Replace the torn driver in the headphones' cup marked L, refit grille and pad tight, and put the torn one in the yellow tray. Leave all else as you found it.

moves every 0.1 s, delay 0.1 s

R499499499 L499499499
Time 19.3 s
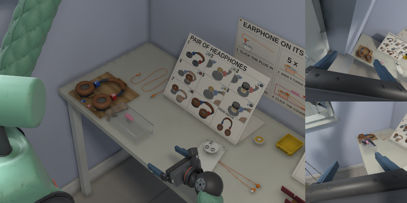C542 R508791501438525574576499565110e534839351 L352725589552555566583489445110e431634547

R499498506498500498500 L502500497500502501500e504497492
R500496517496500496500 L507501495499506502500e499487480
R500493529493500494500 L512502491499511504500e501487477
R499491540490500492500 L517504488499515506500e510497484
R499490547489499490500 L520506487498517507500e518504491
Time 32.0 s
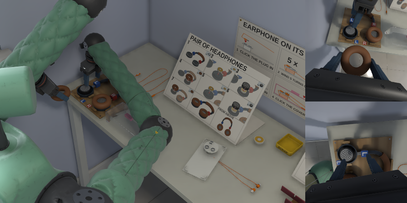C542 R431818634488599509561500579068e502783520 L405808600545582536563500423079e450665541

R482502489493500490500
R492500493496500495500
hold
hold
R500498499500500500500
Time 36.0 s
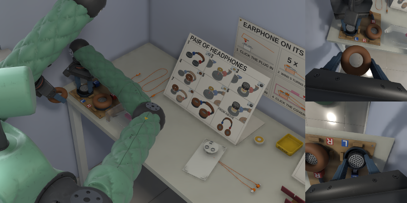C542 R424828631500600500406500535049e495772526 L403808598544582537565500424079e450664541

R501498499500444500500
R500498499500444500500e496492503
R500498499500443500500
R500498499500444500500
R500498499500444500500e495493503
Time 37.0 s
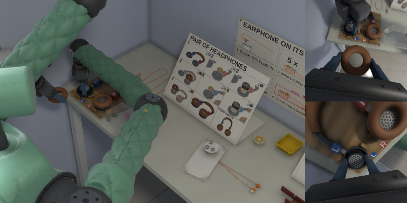C542 R424827631500600500515500401049e497764527 L403808598544582537565500424079e450664540

R500498498500444500500e494495503
R500498498500444500500
R500498498500444500500
R500497498500444500500e494498502
R500497498500444500500
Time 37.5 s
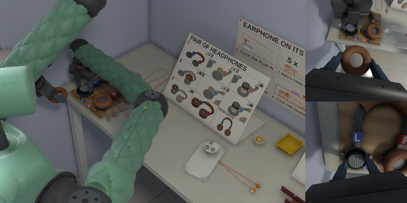C542 R424827631500600500592500462049e498760528 L403808598544582537565500424079e450664540

R500498498500444500500
R500498498500448500510e494498502
R500498498500466500500
R500498498500487500500
hold
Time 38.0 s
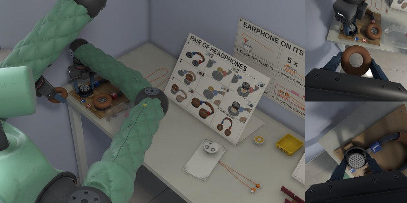C542 R424827631500600500591500541059e498758528 L403808598544582537565500424079e450664540

R501498499500504500500
R501498499500523500500
R500498499500543500500
R500498498500554500500e493508501
R500498498500557500500
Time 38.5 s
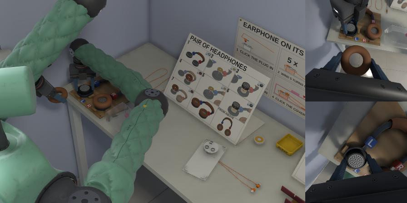C542 R424827631500600500599500511059e498759528 L403808598544582537565500424079e450664540

R500498499500556500500
R500499498500556500500e494506501
R500498498500556500500
R500497499500556499500
R500498499500555500500
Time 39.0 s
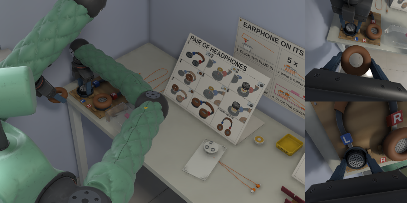C542 R424827631500600500561500420059e498761528 L403808598544582537565500424079e450664540

R500499499500557500500e493509500
R501499498500555500500
R500497499500555500500
R500498498500555500500e493508500
R500499498500556500500
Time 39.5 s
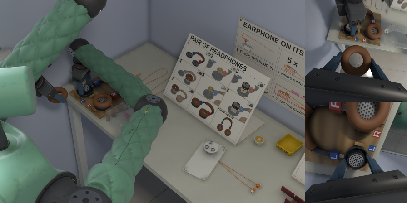C542 R424827631500600500454500411059e497765527 L403808598544582537565500424079e450664540

R500498499500555500500
R500499499500555500500e492510500
R500498498500556500500
R500498498500552500500
R500498498500533500500
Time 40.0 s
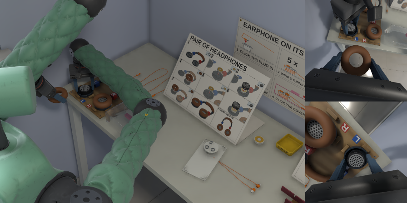C542 R424827631500600500400500492059e497768527 L403808598544582537565500424079e450664541

R500499499500512500500
hold
R500498499500500500480
hold
hold
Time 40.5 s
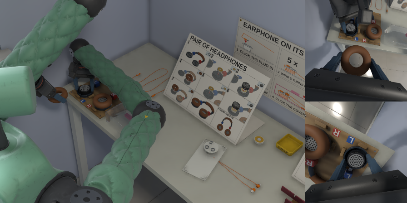C542 R424827631500600500401500512059e496770526 L403808598544582537565500424079e450664541

hold
hold
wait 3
R500498498500478500500e496495502
R500498498500455500500
R500498498500446500500
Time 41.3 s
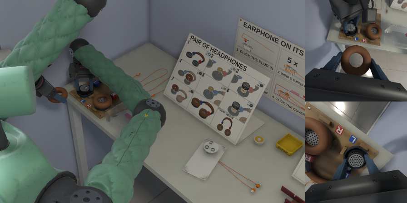C542 R424827631500600500400500491050e496769527 L403808598544582537565500424079e450664541

R500498498500444500500e496494502
R500498498500446500500
R500498498500445500500
R500498498500446500500e496494502
R500498498500446500500
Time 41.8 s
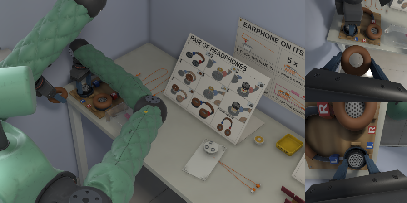C542 R424827631500600500455500411050e497765527 L403808598544582537565500424079e450664541

R500498498500444500500
R500498498500445500500e496496501
R500498498500445500500
R500498498500445500500
R500498498500444500500e494500502
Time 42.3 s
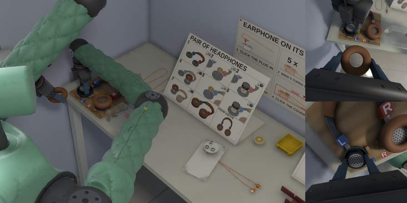C542 R424827631500600500552500414050e498761528 L403808598544582537565500424079e450664541

R500498498500445500500
R500498498500445500500e495497502
R501498498500446500500
R501498498500445500500
R501498498500449500510e494501502
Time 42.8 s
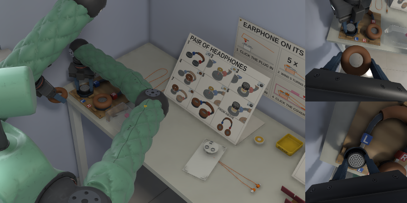C542 R424827630500600500600500498050e498759528 L403808598544582537565500424079e450664540

R500498498500467500509
hold
hold
R501497499500504500500
R501498499500523500500
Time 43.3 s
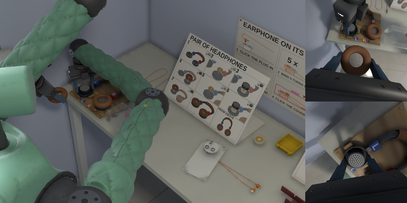C542 R424827630500600500593500536059e498758528 L403808598544582537565500424079e450664541

R500498499500543500500e493506501
R500499499500554500500
R500498499500556500500e493507501
R500498498500555500500
R501497498500556500500e494506501
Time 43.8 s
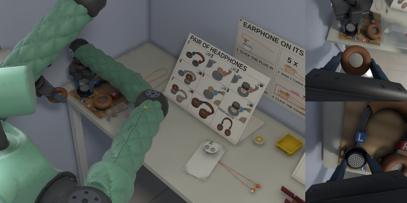C542 R424827630500600500590500455059e498760528 L403808598544582537565500424079e450664541

R500498498500556500500
R500498499500556500500
R500499499500555500500e493508501
R500499499500557500500
R500498499500557500500
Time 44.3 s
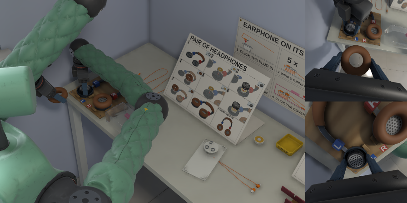C542 R424827631500600500508500400059e498762528 L403808598544582537565500424079e450664541

R500498498500555500500e492509501
R501498498500556500500
R500498499500557500500
R500499499500556500500e491510501
R500498499500557500500
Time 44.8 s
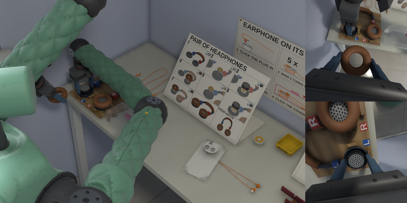C542 R424827631500600500419500441059e497766527 L403808598544582537565500424079e450664540

R500498498500556500500e493508500
R500498498500552500500
R500498499500534500500
hold
hold
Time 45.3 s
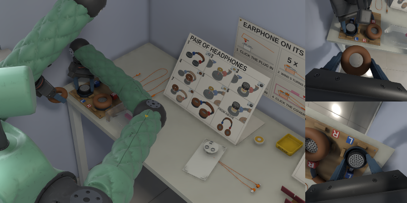C542 R424827631500600500402500518059e496770526 L403808598544582537565500424079e450664541

R500498498500500500481
hold
hold
hold
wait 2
R500498499501477500500
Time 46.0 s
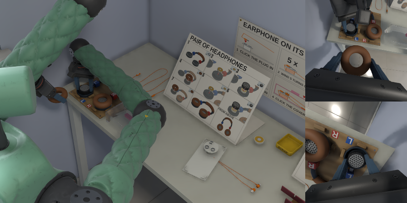C542 R424827631500600500402500519050e496770526 L403808598544582537565500424079e450664541

R500498499501455500500e497492503
R500498499500446500500
R500498499500445500500
R500498498500445500500
R500498498500446500500e496494502
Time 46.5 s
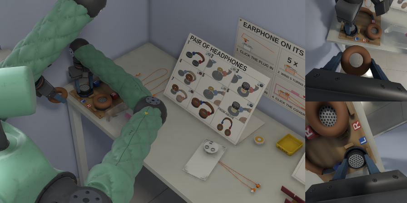C542 R424827631500600500419500441050e497767527 L403808598544582537565500424079e450664540

R500498498500446500500
R500498498500445500500
R500498498500447500500e495496502
R500498498500445500500
R500498498500446500500
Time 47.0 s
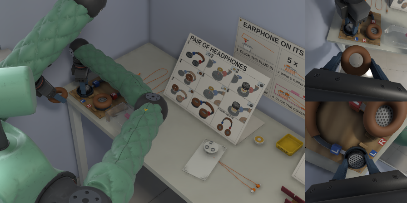C542 R424827631500600500504500400050e498763528 L403808598544582537565500424079e450664540

R500498498500445500500e495497502
R500498498500446500500
R500498498500446500500
R500498498500445500500e494498502
R500498498500445500500
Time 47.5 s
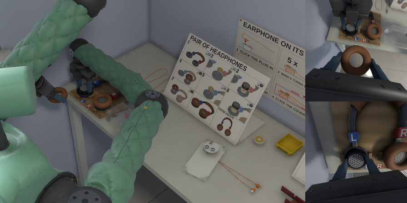C542 R424827631500600500586500449050e498760528 L403808598544582537565500424079e450664540

R500498498500445500500
R500497498500449500500e494500502
R500494498500468500500
R500491498
R501492498
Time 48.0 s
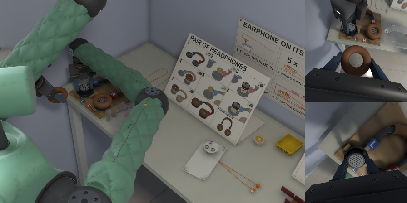C542 R424826631500600500597500526050e498757528 L403808598544582537565500424079e450664541

R501495499500500500500
hold
hold
hold
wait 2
R503490499
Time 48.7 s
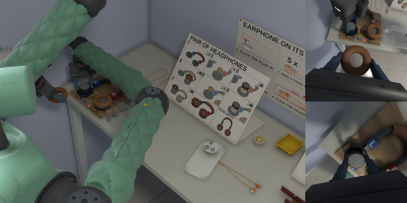C542 R424825631500600500597500526050e498757528 L403808598544582537565500424079e450664541

R509483500
R523485502
R537494504
R546498507e516501494
R545500507500501500500e513501495
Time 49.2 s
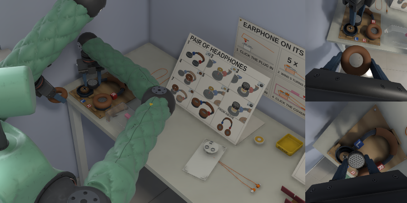C542 R433820632500600500597500526050e504755527 L403808598544582537565500424079e450664540

R539505506500501500500e508505497
R529511503
R515516501
R505516499
R500513499
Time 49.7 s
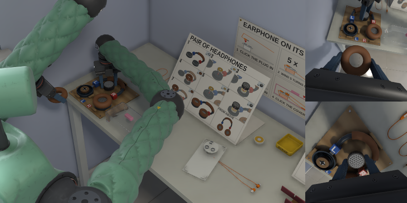C542 R451826635500600500597500525050e511756524 L403808598544582537565500424079e449664541

R500509499
hold
R500500498
hold
hold
R500500498500500500511
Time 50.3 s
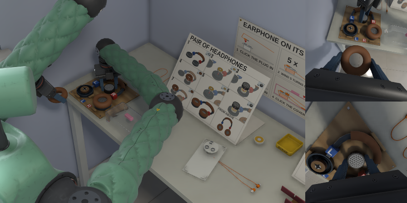C542 R451830635500600500597500525050e510759524 L403808598544582537565500424079e450664541

hold
hold
hold
R500491498
R500480498
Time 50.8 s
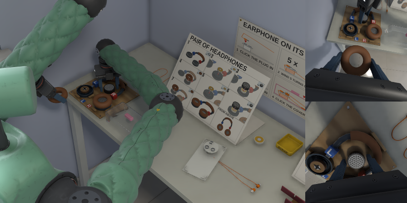C542 R451830635500600500597500525061e510759524 L403808598544582537565500424079e450664541

R497474498502500501500
R491475498506499502500e504492500
R485482498511498503497e510497496
R480491497514497505500e513504494
R476497496516496506500e514512492
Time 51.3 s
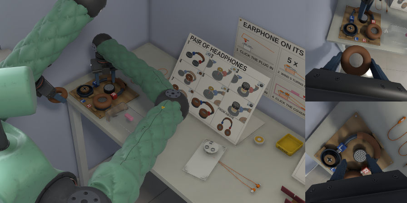C542 R446820635497599511596500527058e515754522 L403808598544582537565500424079e450664541

R476498497516497506500
R474498496517497506500
R475497496517496506500
R474497496517496506497
R475497496517496506500
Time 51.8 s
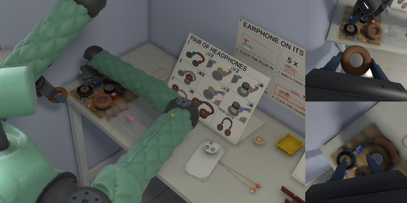C542 R433820633485591539594501534058e523759517 L403808598544582537565500424079e450664541

R478497496515497506496
R482496496512497505500
R489497497508498503500
hold
hold
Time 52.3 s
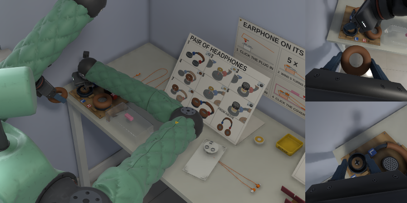C542 R424819632477579556592500538054e527766514 L403808598544582537565500424079e450664541

hold
R500499498
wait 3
R500507498
R500515497
R500517497
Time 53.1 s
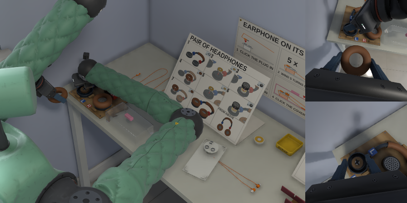C542 R424821632477579557592500538054e527767513 L403808598544582537565500424079e450664541

R500513498
R500506499
hold
hold
R500498499500500500476
hold
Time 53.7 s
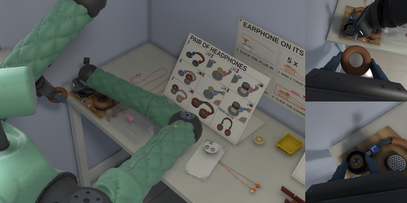C542 R424826632477579557592500538054e526771513 L403808598544582537565500424079e450664541

hold
hold
hold
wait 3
R500486498
R501473497
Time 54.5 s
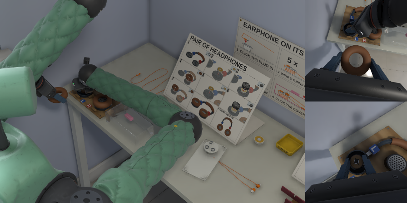C542 R424826632477579556592500538038e526771513 L403808598544582537565500424079e450664541

R509467493500501500500
R518469486500502500500
R530473477500503500500
R539478471500504500500
R544482468500504500500
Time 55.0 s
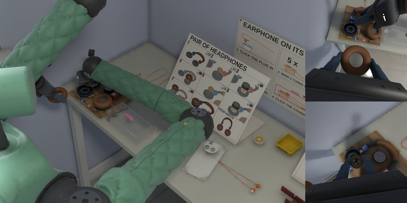C542 R433811625479579558594500535038e535763509 L403808598544582537564500424079e450664541

R545482468500504500500
R544483468500504500500
R544485468500504500500
R544487467500505500500
R545489467500505500500
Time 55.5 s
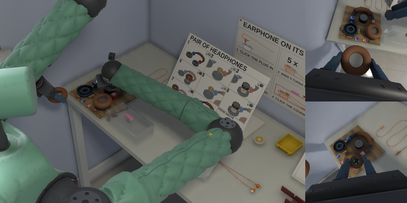C542 R456803609483578560596500528038e555758492 L403808598544582537565500424079e449664541

R544493467500504500500
R545496467500504500500
R546500467499505500500
R546503467499505500500
R544507467499504500500
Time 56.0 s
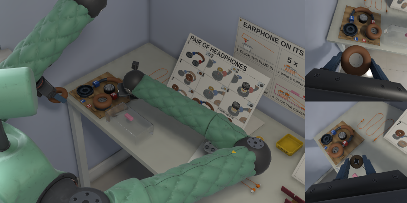C542 R480801591488578561598500519038e572756470 L404808597544582537564500424079e449664541

R544509468500504500500
R544512468500505500500
R543514468499505500500
R542514469499504500500
R543514470500504500500
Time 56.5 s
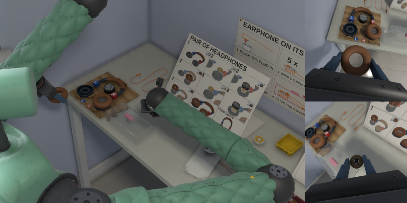C542 R503807574493579561599500511038e584758445 L404808597544582537565500424079e449664541

R543515469500505500500
R540517470499505499500
R528523479
R516530487
R505530495500501500500
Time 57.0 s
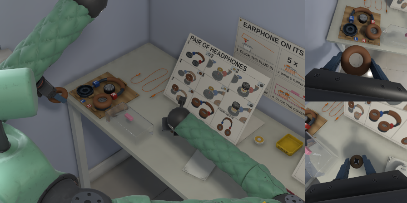C542 R523818560497579561600500505038e590761421 L404808597544582537565500424079e449665541

R501526499
R499519500
R499513500
R498506499
hold
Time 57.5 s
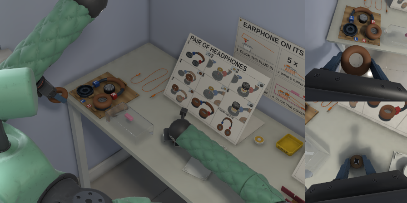C542 R524830560498579561600500504038e589767419 L404808597544582537565500424079e449665541

hold
hold
R499499500500500500514
hold
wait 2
R498496500
